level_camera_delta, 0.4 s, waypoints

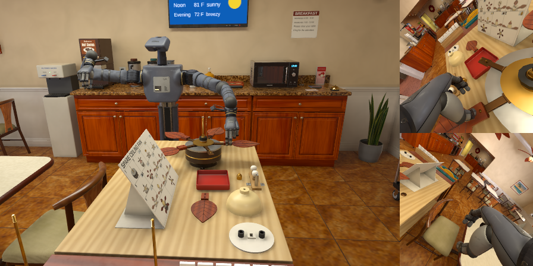R -681 259 1689, -1 98 -17, -6 -17 -98, 44, tips 15 17 124, 24 76 126, 6 77 126, -10 41 66, -22 39 60. L 153 535 1443, 0 100 0, 5 0 100, 44, tips 15 -17 125, 24 -76 125, 6 -77 126, -10 -40 66, -22 -39 60. Base. Camera 1437, 0 32 95, 100 1 0

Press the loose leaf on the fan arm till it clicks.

R500500500500500500501t501500500i500499500m500499500r500500499l500500500 L500494500499500500501t500501499i500499500m500500500r500500500l501499499 B500500500
